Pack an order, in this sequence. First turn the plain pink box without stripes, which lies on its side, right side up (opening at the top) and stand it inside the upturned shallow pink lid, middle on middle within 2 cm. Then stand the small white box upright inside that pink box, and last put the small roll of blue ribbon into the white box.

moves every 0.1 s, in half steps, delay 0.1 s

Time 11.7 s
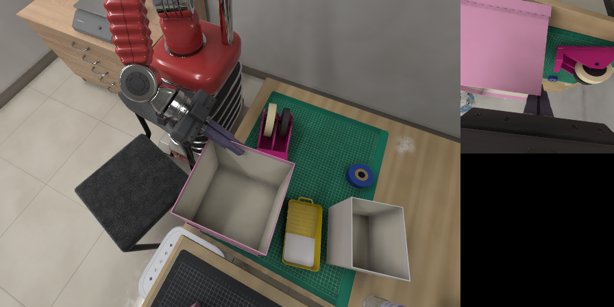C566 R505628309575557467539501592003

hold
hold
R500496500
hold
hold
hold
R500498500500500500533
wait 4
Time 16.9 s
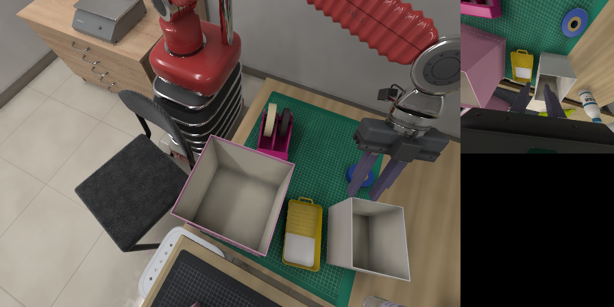C566 R571625277488587452597500477036

hold
hold
R500518487
R496538474
R494554466
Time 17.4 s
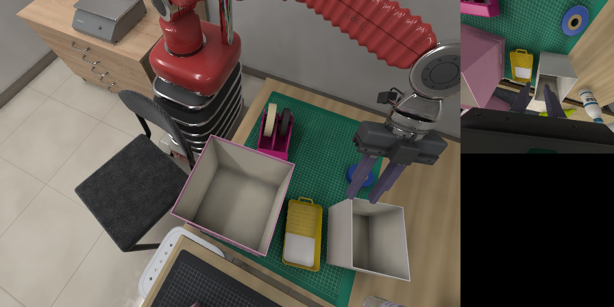C566 R571627276488587451597500476036

R495550467500500500500
R495548472
R496540476
R495528482
R498520486
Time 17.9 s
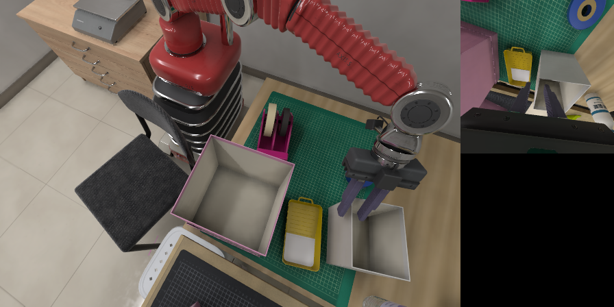C566 R569639268488587452597500476036

R499510493
hold
hold
R500498500
hold
R500498500500500500464
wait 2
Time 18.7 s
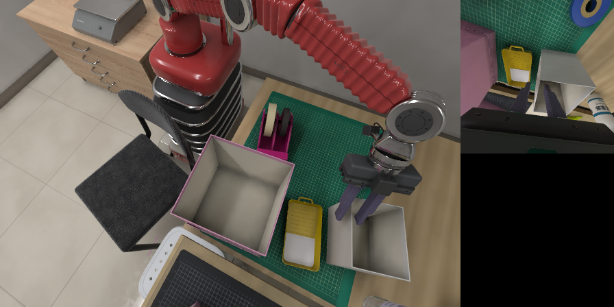C566 R569641267488587451597500476036

hold
hold
hold
hold
hold
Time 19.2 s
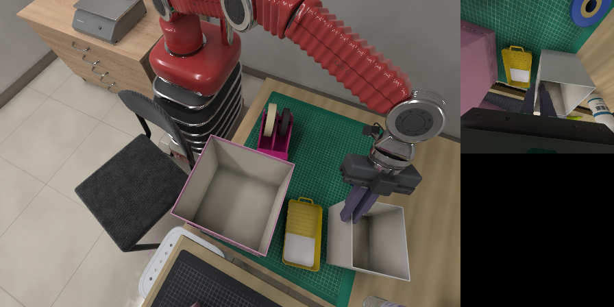C566 R569641267488587451597500476007

hold
hold
R500488500
R500470500
R497444501
R491420505
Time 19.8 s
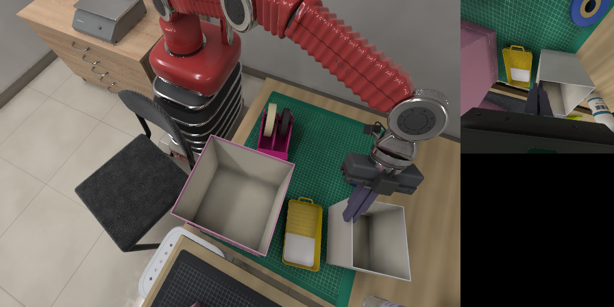C566 R569639267488587452597500476002

R481400507498502499500
R467392509498504499500
R455392512500504500500
R447394515500504500500
R440398516500504500500
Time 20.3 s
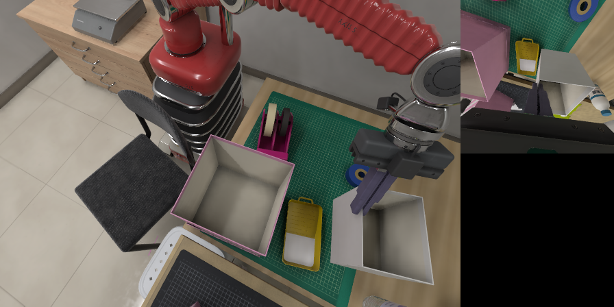C566 R563616269487587452597500475002

R434402518500504500500
R428406522500504500500
R425410525500506500500
R420414525
R417422528500504500500
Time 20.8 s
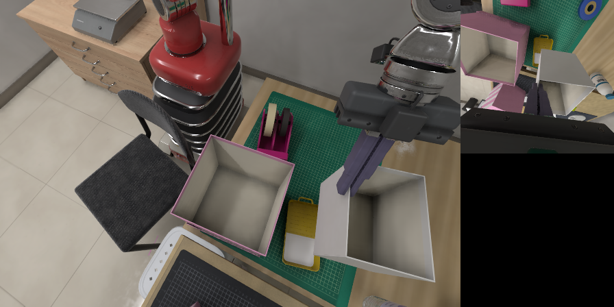C566 R546592274486587452596500471002

R410428529500506500500
R406436532500506500500
R401444534500506500500
R397454538500506500500
R394468539500508500500
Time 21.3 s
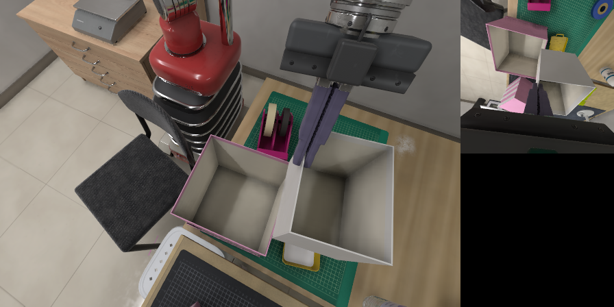C566 R523576281484587453595500467002

R393484541500508500500
R400504540500506500500
R411524536500506500500
R433540526500506500500
R461544517500506500500
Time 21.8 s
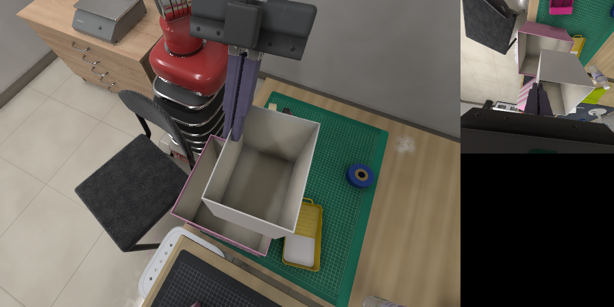C566 R497574291482587454593499462002

R485536509
R498516504
hold
hold
R500498500
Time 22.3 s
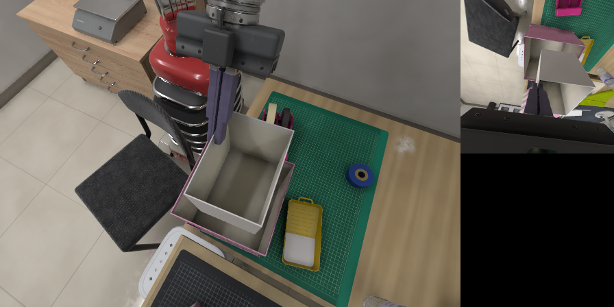C566 R492582294480587454592500460002

R500502500
R498520499
R498544499
R498568499
R498580499
R500592500
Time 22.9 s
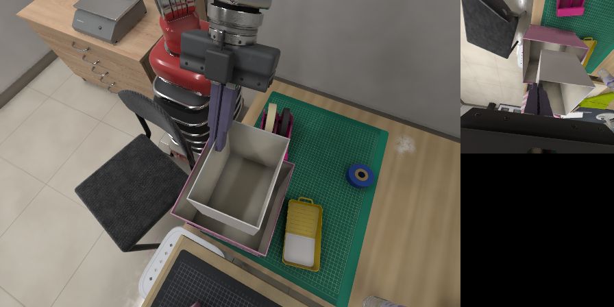C566 R492590293480587454592500460002

R500598500500500500500
R499604502
R499602502
R501604503500500500500
R502598501
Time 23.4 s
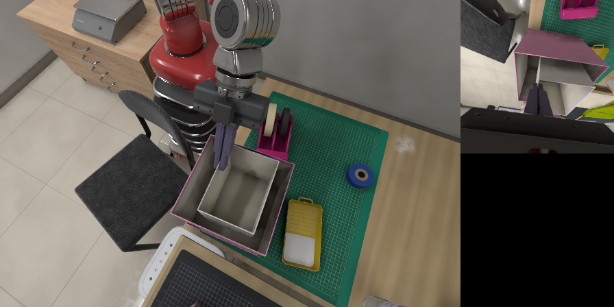C566 R492616293480587454592500460002

R502582501
R500558500
R499538502
R499530502
R500524500
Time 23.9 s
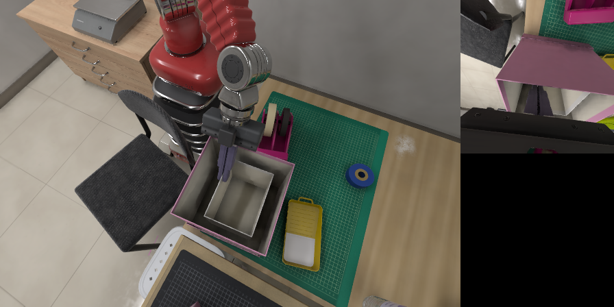C566 R492635293480587454592500460002

R500520500
hold
hold
R500500500500502500540
R500500500500502500540
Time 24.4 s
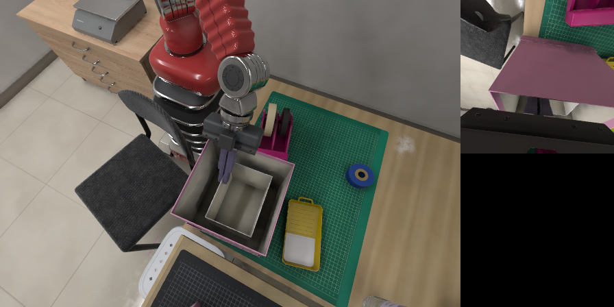C566 R492639293480587454592500460002

R502498501500500500540
R500498500500500500540
R500494500500500500540
R500494500500500500540
R500494500500500500535
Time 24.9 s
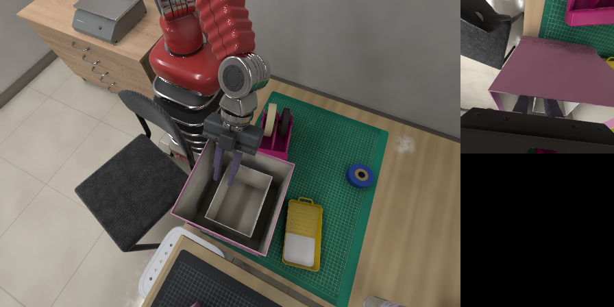C566 R492639293480587454592500460034

R501490503
R502460505
R504426511500498500500
R511394514500494500500
R526384516503490499500
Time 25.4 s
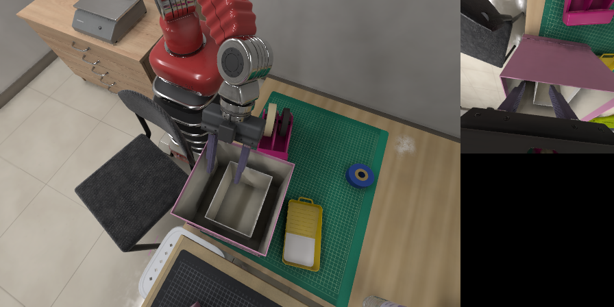C566 R492629294480587454592500461064

R563398516501480498500
R600424513501472498500
R626454514501468498500
R635472513501468498500
R639488513501468498500
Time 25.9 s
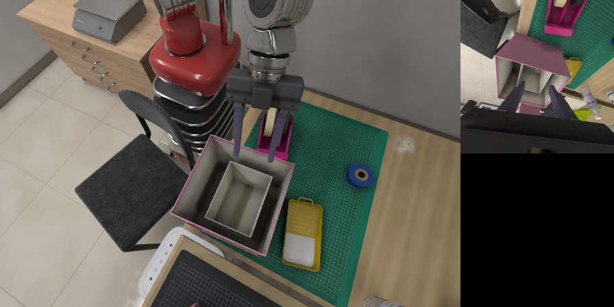C566 R514609298491587452598499480064

R639496513503470499500
R638504515506470501500
R637510517508470502500
R637518519510468502500
R636524521512468503500
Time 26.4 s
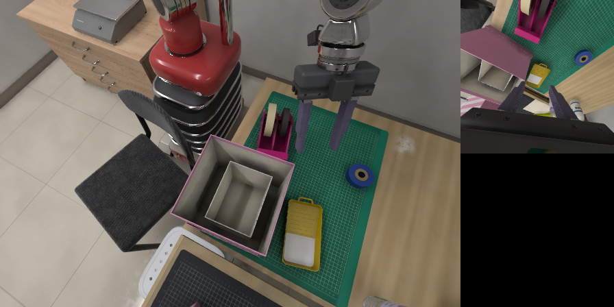C566 R549610301502589455600501506064

R633532522515466505500
R631536523517466506500
R622544521520466505500
R614550519520466505500
R599562515520468505500
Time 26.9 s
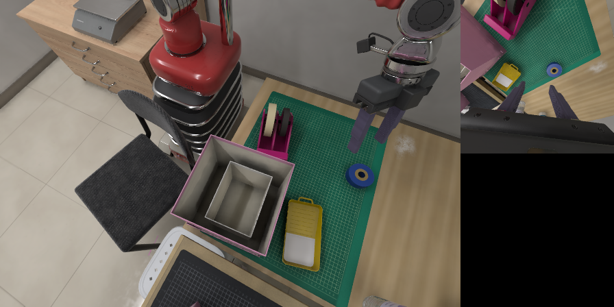C566 R581620307508595471594503535064

R585570512518470504500
R557568506514476502500
R531558499509484500500
R512536497
hold
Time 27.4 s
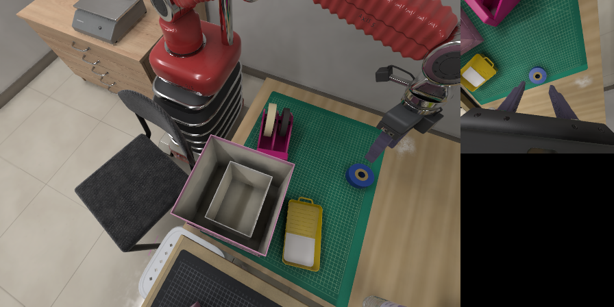C566 R597636309509598485585500553064

hold
hold
hold
R502514496500500500540
R504530495
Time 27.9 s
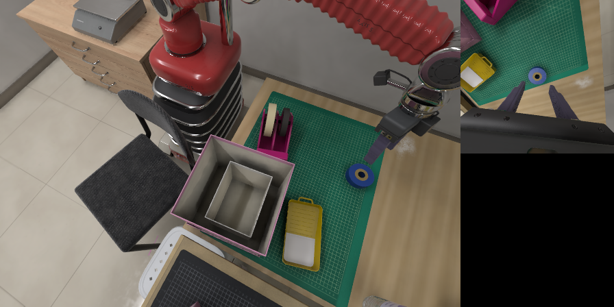C566 R597637308510598485585500553064

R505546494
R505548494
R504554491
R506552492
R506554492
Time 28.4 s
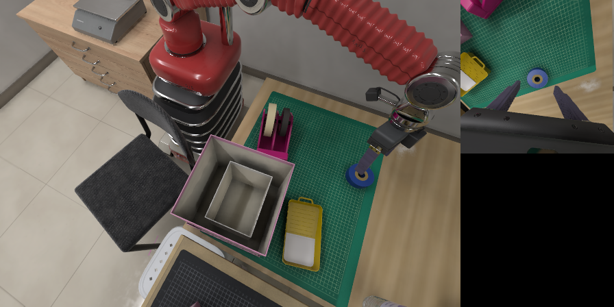C566 R598649307510598485585500553095

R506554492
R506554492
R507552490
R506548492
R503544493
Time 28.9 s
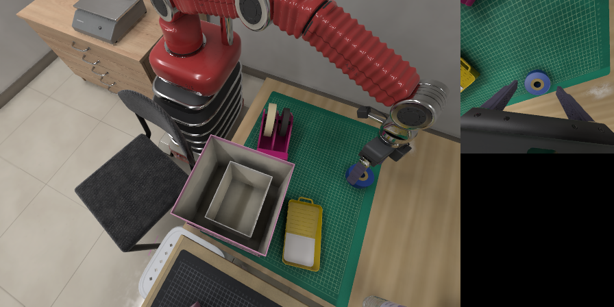C566 R599663304510598485585500553104

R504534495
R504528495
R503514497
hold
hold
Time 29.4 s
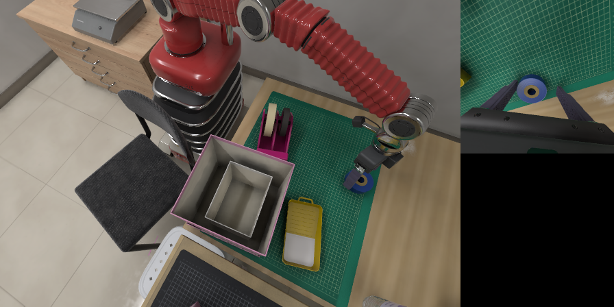C566 R600671303510598485585500553104

hold
R498478504
R496456505
R490440502498500499500
R486448496498500499500
R489480486496500498500
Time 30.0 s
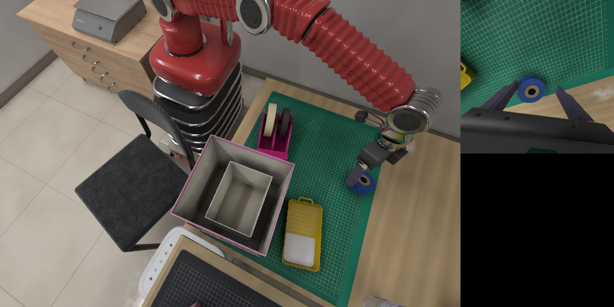C566 R599664304510598484585500553104

R493520481
R499542484498500499500
R503540488
R505532494
R503524495
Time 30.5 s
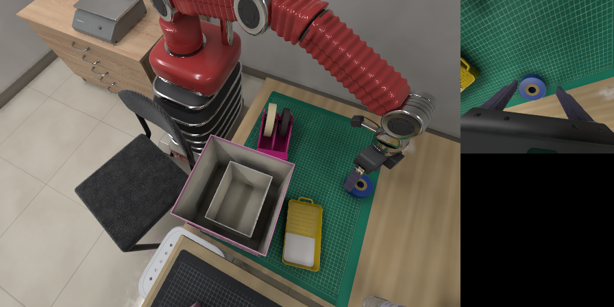C566 R598667300511598483585500553104

R501514498
hold
hold
hold
R498478504
